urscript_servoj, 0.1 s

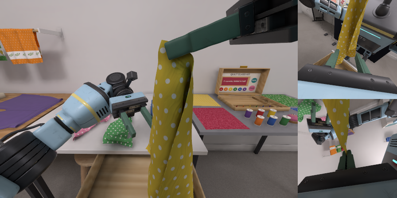R joints 137 42 -48 118 108 -60 -164, 406 -35 1201, 25 90 -35, -97 26 -1, 2. L joints 119 9 -57 54 141 -115 -75, 497 17 1003, -80 -49 -34, -52 85 1, 50. Torso joints 266. Base. Head 0 24. Camera 248 0 1201, 91 0 -41, 0 -100 0
servoj([2.3920, 0.7311, -0.8306, 2.0585, 1.8877, -1.0435, -2.8673]) # right
rq_move(251) # right
servoj([2.0690, 0.1577, -0.9962, 0.9504, 2.4655, -2.0090, -1.3159]) # left
rq_move(140) # left
set_torso([0.266])
set_base([0.000, 0.000, 0.0000])
set_head([0.0001, 0.4211])

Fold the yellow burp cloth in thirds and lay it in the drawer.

servoj([2.3906, 0.7300, -0.8297, 2.0556, 1.8904, -1.0446, -2.8714]) # right
rq_move(255) # right
servoj([2.0689, 0.1583, -0.9950, 0.9515, 2.4659, -2.0088, -1.3155]) # left
set_head([0.0001, 0.4236])
